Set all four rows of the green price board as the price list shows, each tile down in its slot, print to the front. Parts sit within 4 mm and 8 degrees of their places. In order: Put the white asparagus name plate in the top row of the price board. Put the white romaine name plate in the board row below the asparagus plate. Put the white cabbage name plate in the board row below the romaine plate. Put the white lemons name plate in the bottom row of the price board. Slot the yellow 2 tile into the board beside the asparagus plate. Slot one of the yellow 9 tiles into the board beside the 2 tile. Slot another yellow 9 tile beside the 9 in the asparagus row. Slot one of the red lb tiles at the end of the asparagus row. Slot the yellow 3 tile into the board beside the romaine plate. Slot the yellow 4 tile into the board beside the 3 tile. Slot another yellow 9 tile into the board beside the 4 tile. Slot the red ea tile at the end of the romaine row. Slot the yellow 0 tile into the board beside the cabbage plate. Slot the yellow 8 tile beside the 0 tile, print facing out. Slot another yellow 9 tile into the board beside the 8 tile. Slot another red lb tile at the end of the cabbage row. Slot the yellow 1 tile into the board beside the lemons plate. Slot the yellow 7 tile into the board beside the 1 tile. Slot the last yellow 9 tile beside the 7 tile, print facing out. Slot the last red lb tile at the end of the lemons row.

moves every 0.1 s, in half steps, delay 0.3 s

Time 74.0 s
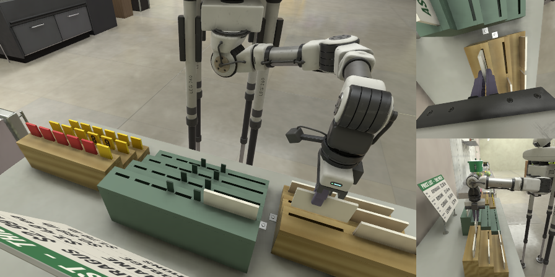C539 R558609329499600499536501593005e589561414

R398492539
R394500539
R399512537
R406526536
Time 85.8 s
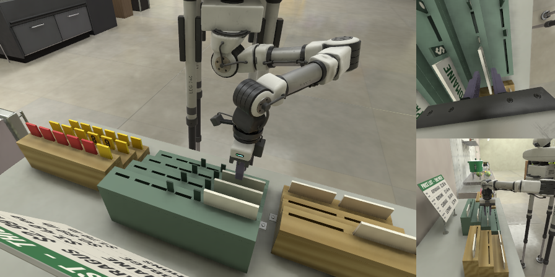C539 R523624362498600500536501593025e594563420

R613508481
R613512481
R615514482
R615514482
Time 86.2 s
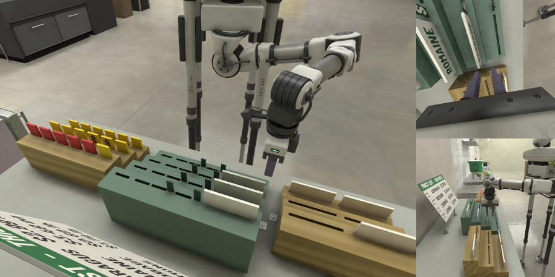C539 R543619359498600500536501593025e599564430

R613514481
R612514483
R612516483
R610524482
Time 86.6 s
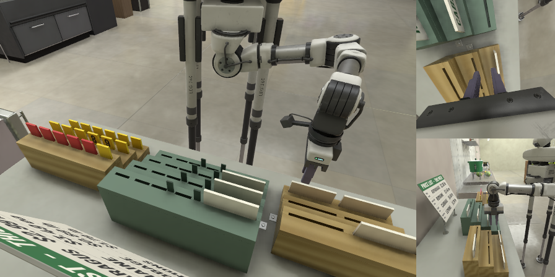C539 R566622355498600500536501593025e603568438

R606532481
R591546485
R566560487
R540564493
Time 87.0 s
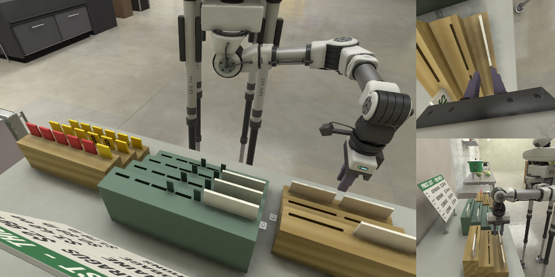C539 R589625351498600500536501593025e605572440

R517558496
R504542500
R498524499
R498510499
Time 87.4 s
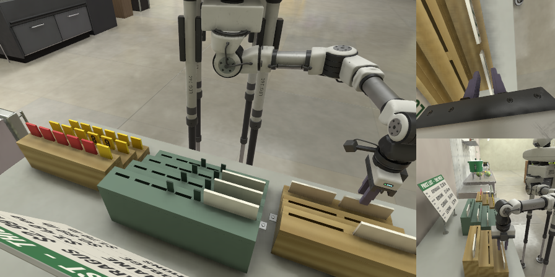C539 R605638349499600500536501593025e606579439

hold
hold
hold
R500500500501500498475
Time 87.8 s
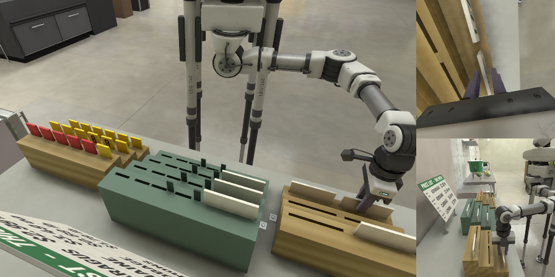C539 R605642349499600499536501593025e606581439

hold
R500500500500500500500
hold
hold
hold
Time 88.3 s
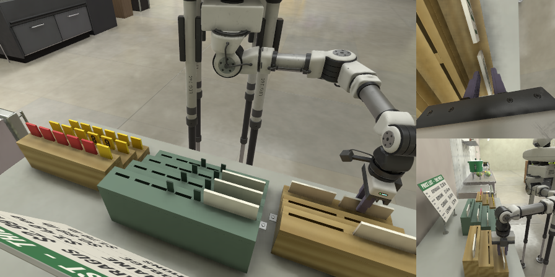C539 R605643349500600500536500593024e606581439

hold
hold
R500494500
R500486500
R500468500
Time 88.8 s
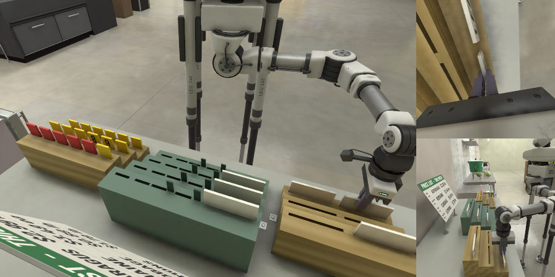C539 R605643349499600499536501593005e606581439

R500446500
R495430502
R484424506
R463430515
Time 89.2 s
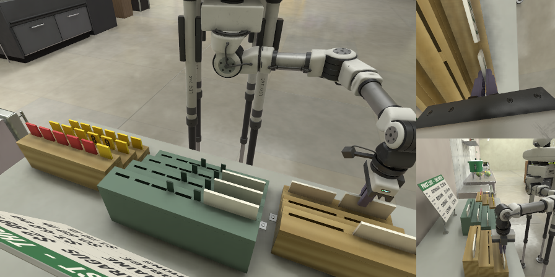C539 R605638349499600500536501593005e606579439

R434442526
R411460534
R400474540
R396488540
